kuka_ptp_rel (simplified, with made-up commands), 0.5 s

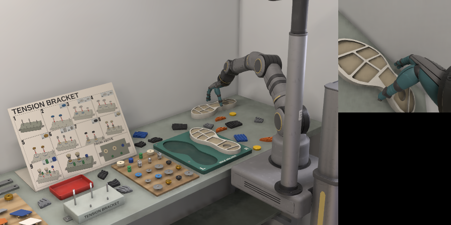R joints 28 52 11 61 8 33 -27, 653 -193 43, 0 0 -100, 100 -5 0, 81, tips 13 -8 104, 18 87 105, 3 87 106. Torso joints 511. Base. Camera -893 1285 844, 73 -57 -37, -62 -78 -4

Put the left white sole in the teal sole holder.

PTP_REL {A1 -0.03, A2 1.16, A3 0.16, A4 0.46, A5 0.02, A6 -1.60, A7 -0.31}
